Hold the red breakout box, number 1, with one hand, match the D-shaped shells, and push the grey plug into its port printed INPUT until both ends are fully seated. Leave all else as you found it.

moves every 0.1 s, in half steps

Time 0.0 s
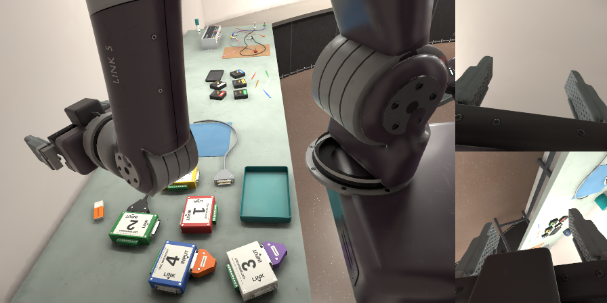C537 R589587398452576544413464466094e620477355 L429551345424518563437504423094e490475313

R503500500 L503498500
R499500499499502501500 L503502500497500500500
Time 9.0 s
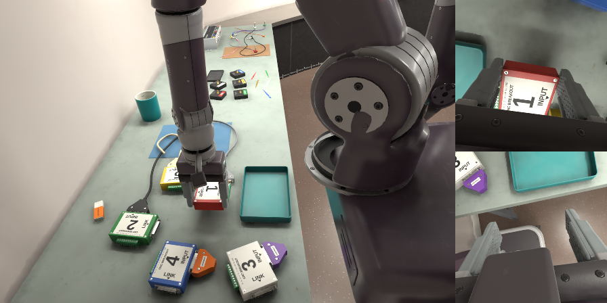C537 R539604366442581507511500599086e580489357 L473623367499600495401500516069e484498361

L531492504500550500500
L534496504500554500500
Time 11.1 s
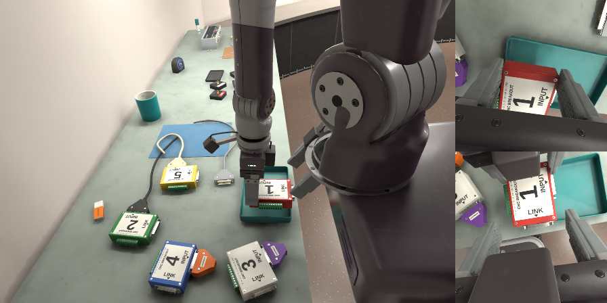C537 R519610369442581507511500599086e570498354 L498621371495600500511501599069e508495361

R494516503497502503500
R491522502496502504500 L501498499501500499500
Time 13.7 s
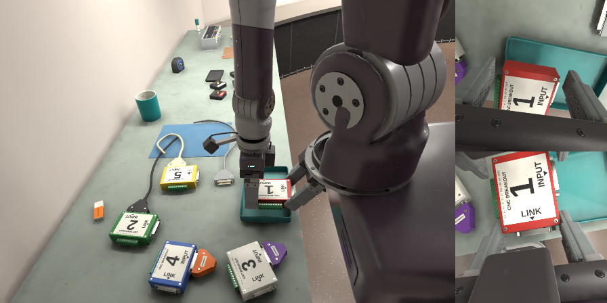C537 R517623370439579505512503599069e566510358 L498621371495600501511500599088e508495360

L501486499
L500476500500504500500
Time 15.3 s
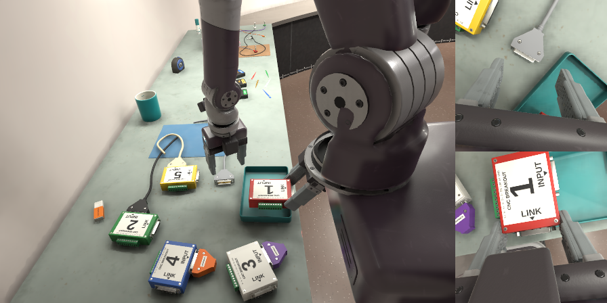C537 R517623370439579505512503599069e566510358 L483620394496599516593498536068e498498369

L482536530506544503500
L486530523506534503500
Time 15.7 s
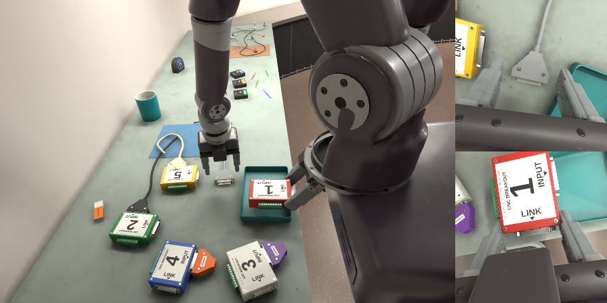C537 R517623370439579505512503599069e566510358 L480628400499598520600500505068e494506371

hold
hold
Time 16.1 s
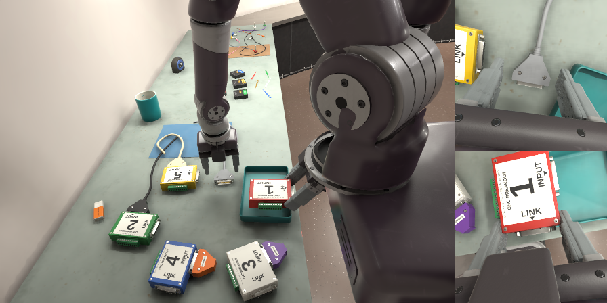C537 R517623370439579505512503599069e566510358 L479629401499598520600500503068e494507371

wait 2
L501496499
hold
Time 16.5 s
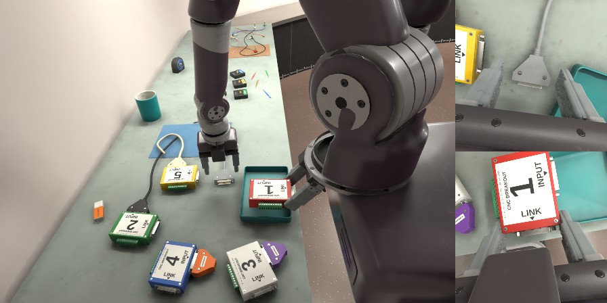C537 R517623370439579505512503599069e566510358 L479629401499598520600500503068e494507371

L500498497
hold
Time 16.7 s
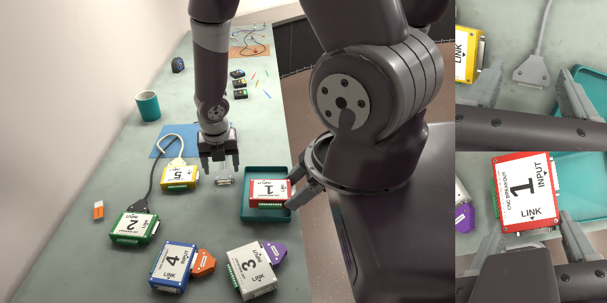C537 R517623370439579505512503599069e566510358 L479629401499598520600500503068e494507371

hold
L503500497501502501500
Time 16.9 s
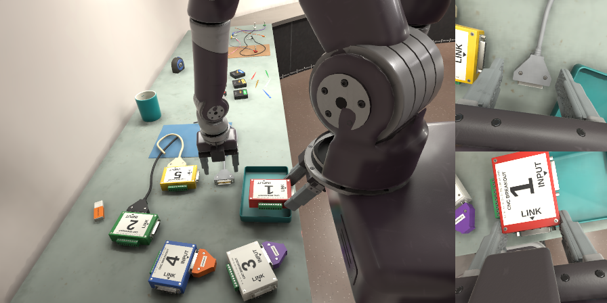C537 R517623370439579505512503599069e566510358 L479629401499598520600500503068e494507371

L506502495
L507506493500502500500
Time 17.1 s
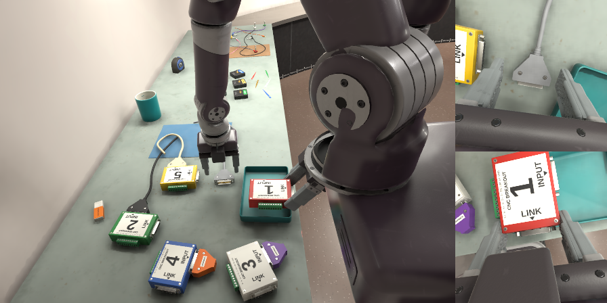C537 R517623370439579505512503599069e566510358 L479629401499598521600500503068e494507371

L507512493500504500500
L506522495
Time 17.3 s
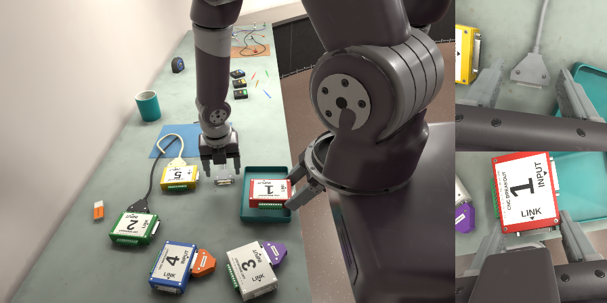C537 R517623370439579505512503599069e566510358 L480631400499598520600500501068e495509371

L504526496
L503520497
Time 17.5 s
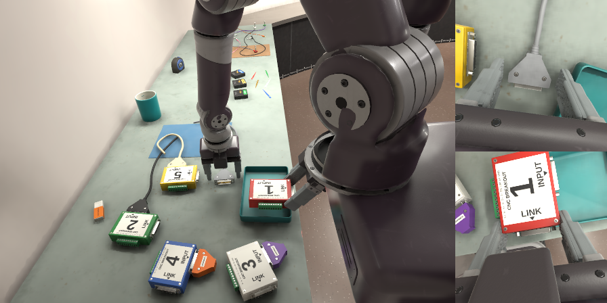C537 R517623370439579505512503599069e566510358 L480634400500598520600500501068e495512370

L501514499
hold
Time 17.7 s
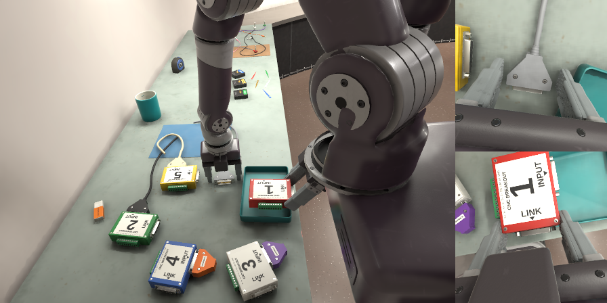C537 R517623370439579505512503599069e566510358 L480636400500598520600500501068e495514370

hold
hold
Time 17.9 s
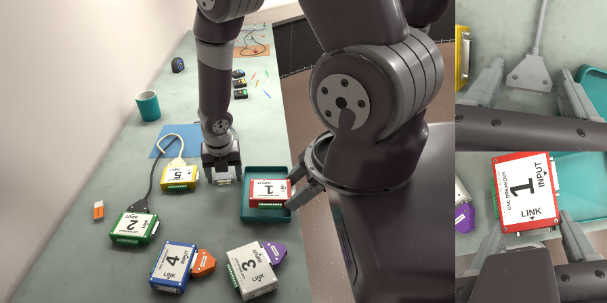C537 R517623370439579505512503599069e566510358 L480636400500598520600500501068e495514370

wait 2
L503498497500500500460
L503498497500500500460
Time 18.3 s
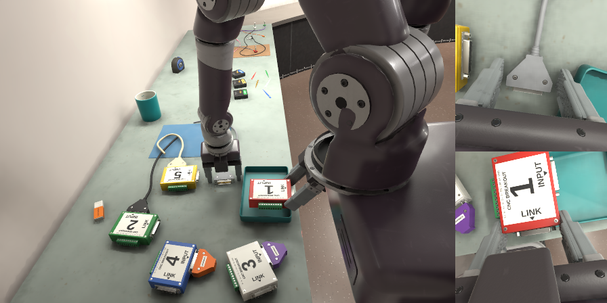C537 R517623370439579505512503599069e566510358 L480636400500598520600500501060e495514370

L501498499500500500460
L501498499500500500490
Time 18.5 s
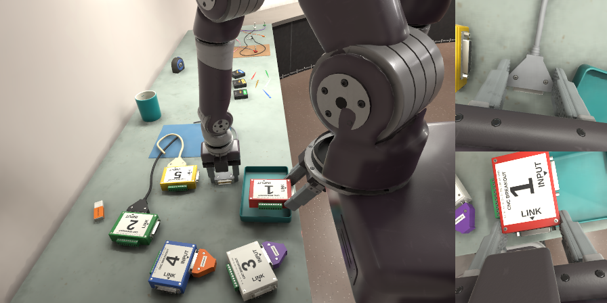C537 R517623370439579505512503599069e566510358 L480636400500598520600500501054e495514371

L501498499500500500490
L500498497501500499490
hold
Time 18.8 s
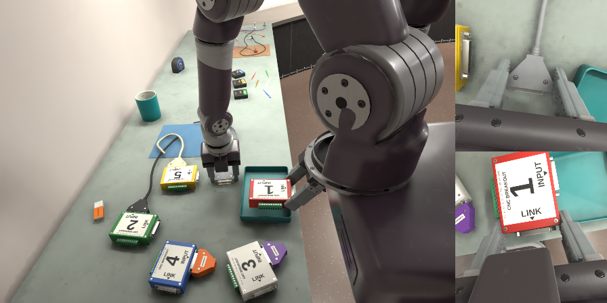C537 R517623370439579505512503599069e566510358 L480636400500598521600500501054e494514370

hold
hold
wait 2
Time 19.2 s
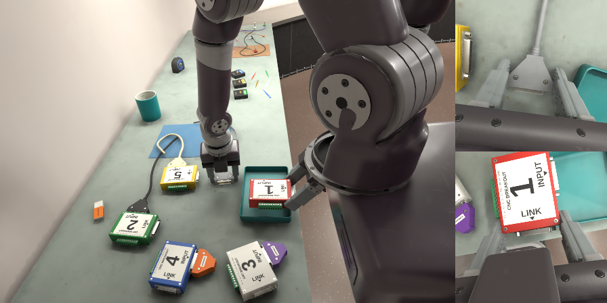C537 R517623370439579505512503599069e566510358 L480636400500598521600500501054e494514370

R494498500 L503494497
R484498501 L501490499
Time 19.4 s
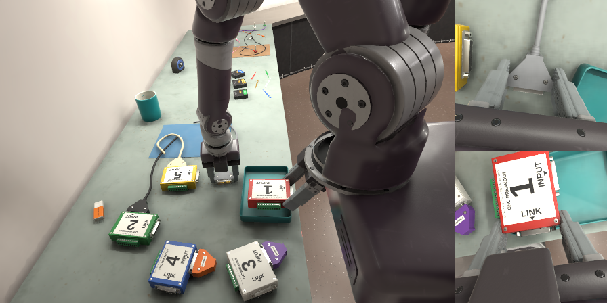C537 R516623370440580505512503599069e566510358 L480636400500598521600500501054e494514370

R469498502 L500482497501502501500
R453496502 L499474496
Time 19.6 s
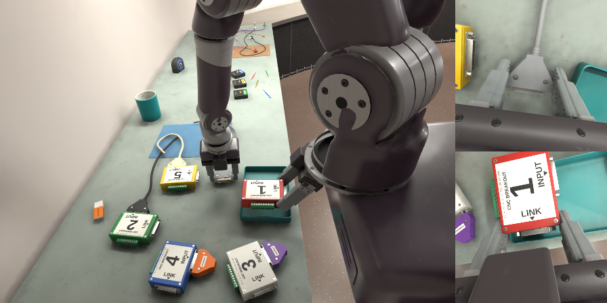C537 R511623370440580505512503599069e564511357 L480633400500598521600500500054e495513370

R440496503501500499500 L496466493500502500500
R430496507503500497500 L493466490499504499500
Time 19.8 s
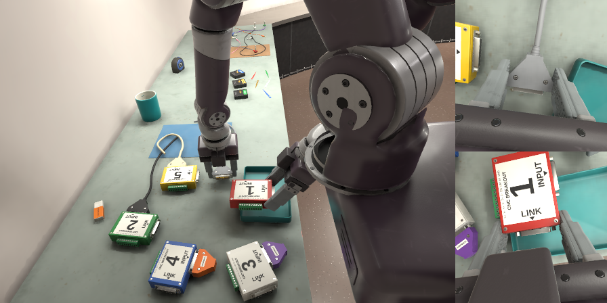C537 R506623371440580505512503599069e562512355 L480631399500598521600500500054e495509369

R426498505 L486470485500508500500
R426498505503500500500 L484476479500510500500
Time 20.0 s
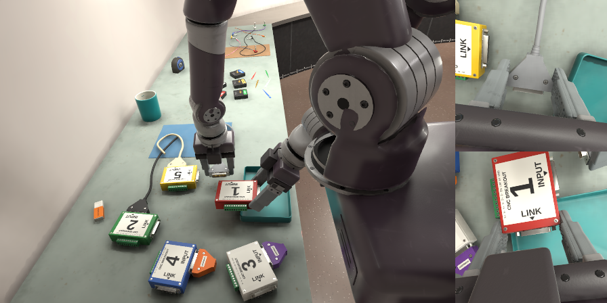C537 R495623372441581506512502599069e559515353 L478627397501598521600500496054e493506368

R435498506 L483482478500510500500
R445498505503498500500 L481490479499510501500
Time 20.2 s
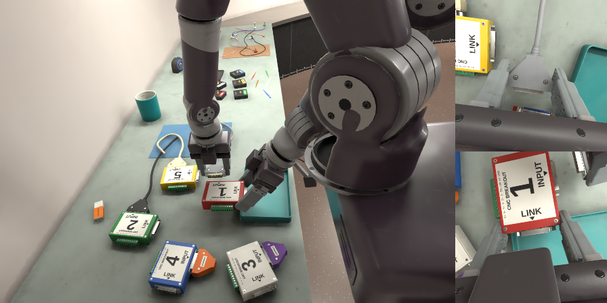C537 R488623372442581506512501599069e557518352 L475625395502598521600500492054e492504366

R463498504 L488494484499508501500
R477498502 L493496490
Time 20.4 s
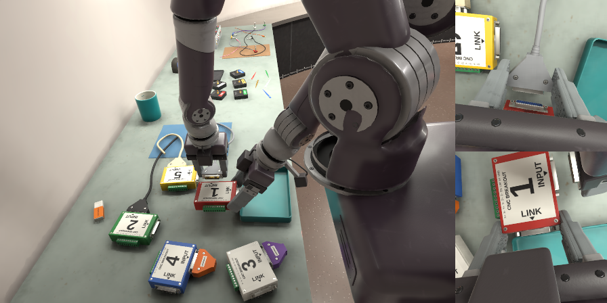C537 R484623373442581507511500599069e555520351 L474625394502598521599500489054e490503365

R490496501 L499496496500502500500
hold
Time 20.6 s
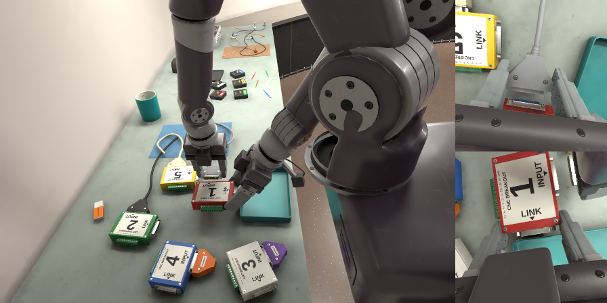C537 R483623373442581507511500599069e555521351 L474625394502598521599500489054e490503365

L503498497
hold
hold
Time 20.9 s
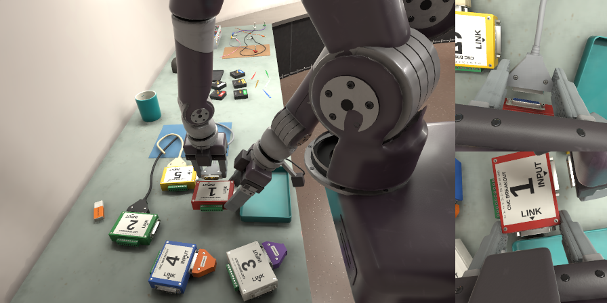C537 R483623373442581507511500599069e555521351 L474625393502598521599500489054e489503365

hold
R502496496
hold
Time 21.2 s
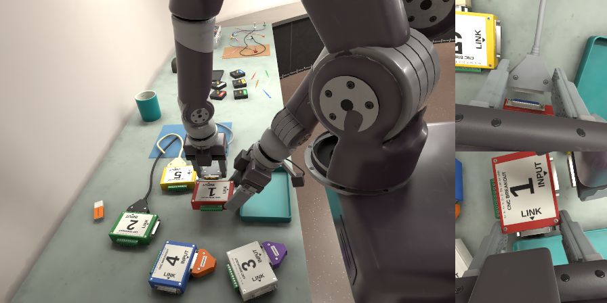C537 R483623373442581507511500599069e555521351 L474625393502598521599500489054e489503365

hold
hold
L502498496
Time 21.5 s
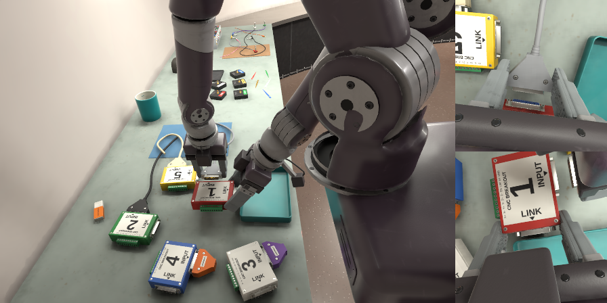C537 R483623373442581507511500599069e555521351 L474625393502598521599500488054e489503365

L500498492500502500500
L502498487
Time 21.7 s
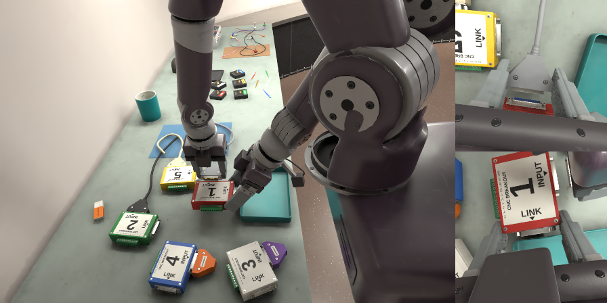C537 R483623373442581507511500599069e555521351 L474625393502598520599500488054e489503365

L502498485500502500500
L501498486
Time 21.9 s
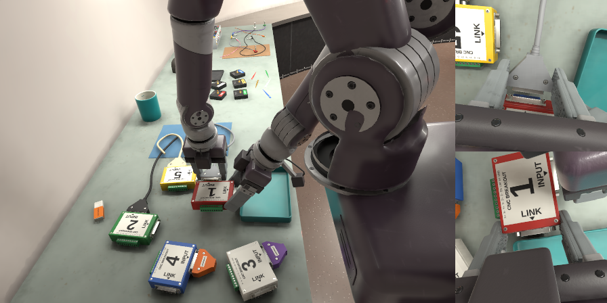C537 R483623373442581507511500599069e555521351 L474625391503598520599500487054e489503364

L500496492500502500500
hold
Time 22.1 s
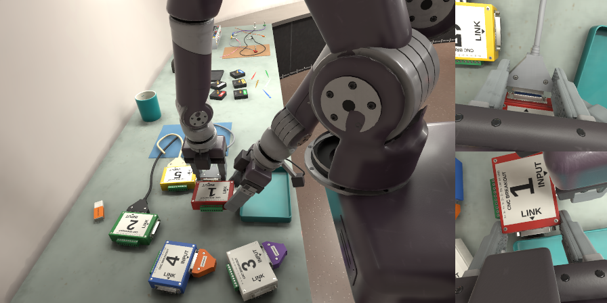C537 R483623372442581507511500599069e555521351 L474625390503598520599500486054e489503363

hold
L502500493499498499500
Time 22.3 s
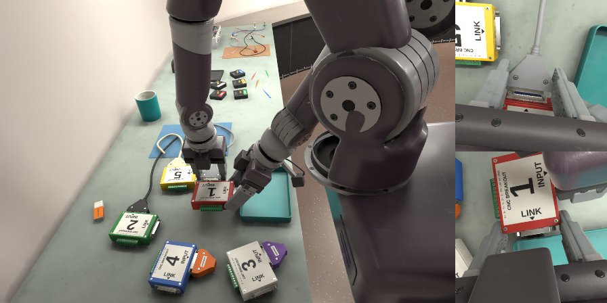C537 R483623373442581507511500599069e555521351 L474625390503598520599500486054e489503363

L502502490497498494500
L500500492
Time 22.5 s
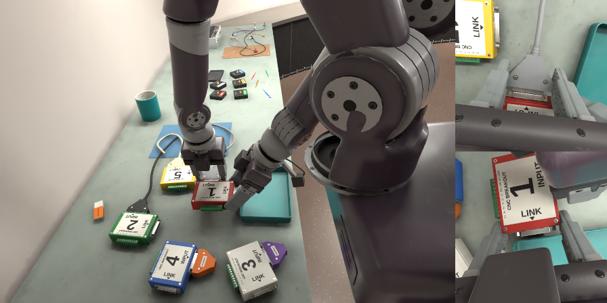C537 R483623372442581506511500599069e555521351 L474625389505598519599497487054e488503363

L502498493
R504496502 L500498492500498500500
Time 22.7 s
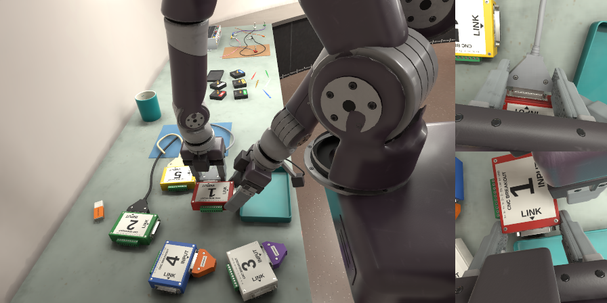C537 R483623372442581506511500599069e555521351 L473625389505598519599497487054e487503363

R504496504 L499496487500494500500
R504496510 L499498484499494501500
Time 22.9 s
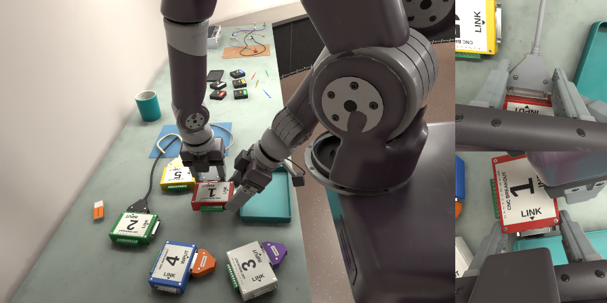C537 R483623372441581505509500600069e555521351 L473625388505598520599497490054e487503362

R504498513 L499498482499492501500
R502498517 L498498483499484501500
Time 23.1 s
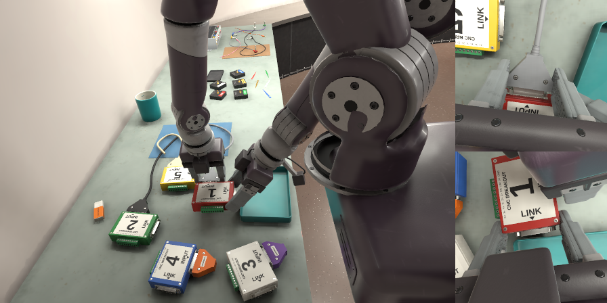C537 R484623372441581503507501600069e555521352 L473625388504598520600497492054e487503361

R505498520 L498498483496480501500
R503498519 L501500480496486501500
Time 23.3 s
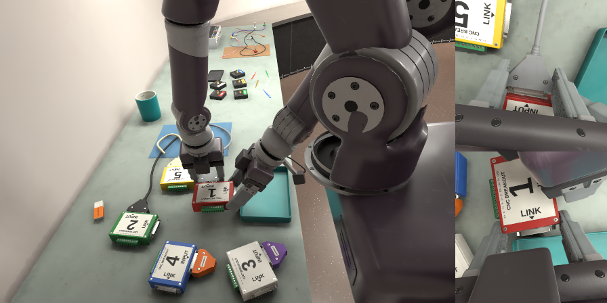C537 R484623373441580502506501600070e555521353 L472625387502598521600497501054e488503361

L502500482496496501500
L505498482494512500500
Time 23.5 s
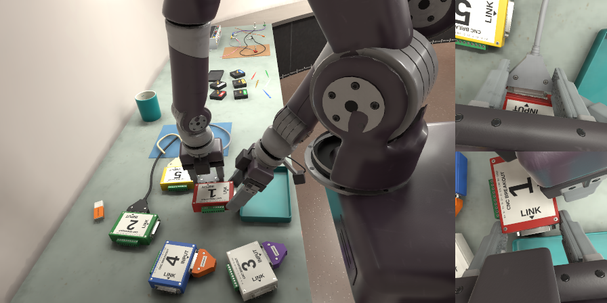C537 R484623372441580502505501600070e555521353 L472625387502598521600498501054e488504360

R502498520 L508498482494522500500
L508500482497520500500
